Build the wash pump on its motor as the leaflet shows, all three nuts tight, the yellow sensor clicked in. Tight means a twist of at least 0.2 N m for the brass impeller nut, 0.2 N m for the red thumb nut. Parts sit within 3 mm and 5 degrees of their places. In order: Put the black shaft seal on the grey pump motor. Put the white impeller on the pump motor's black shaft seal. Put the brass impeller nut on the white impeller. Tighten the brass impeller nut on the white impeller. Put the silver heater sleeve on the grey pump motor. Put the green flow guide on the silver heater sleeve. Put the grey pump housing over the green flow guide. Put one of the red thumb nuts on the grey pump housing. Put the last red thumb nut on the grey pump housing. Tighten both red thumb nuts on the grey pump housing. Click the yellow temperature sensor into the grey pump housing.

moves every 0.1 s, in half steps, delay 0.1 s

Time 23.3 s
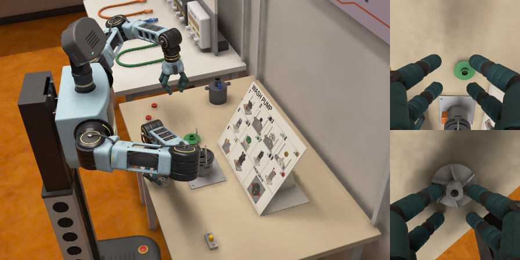C539 R453816578500600499445500416026t519479631i519521631m481521631r481479631e482739511 L469770657500600500595500531029t519523631i519477631m481477631r481522631e413728707

R499502498t500505500i500491500m500491500r500509500
R500502500500502500500
Rt500505500i500496500m500496500r500504500
Rt500505500i500496500m500496500r500504500
Rt500502499i500497499m500498499r500502499
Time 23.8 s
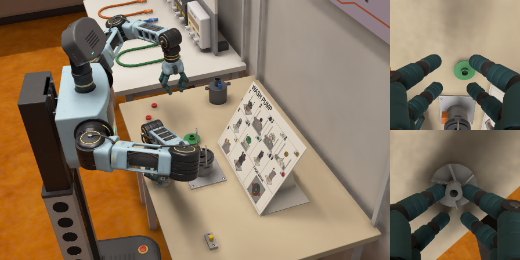C539 R454816578500600499445499417016t519483631i519515631m481514631r481486631e482739511 L469770657500600500595500531029t519523631i519477631m481477631r481522631e413728707

Rt500504498i500491497m500493497r500507497
Rt500504498
Rt500505498i500491497m500494498r500506498
hold
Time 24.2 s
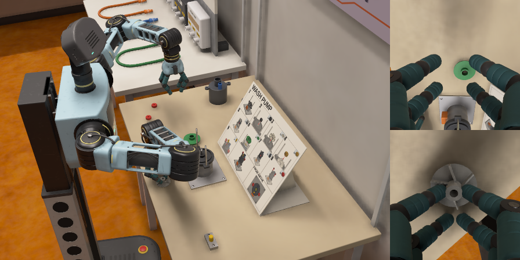C539 R454816578500600499444499417013t519484631i519514631m481508628r481492628e482739511 L469770657500600500595500531029t519523631i519477631m481477631r481522631e413728707

R497500499
R497492499
R497478499502498499500
R499462498
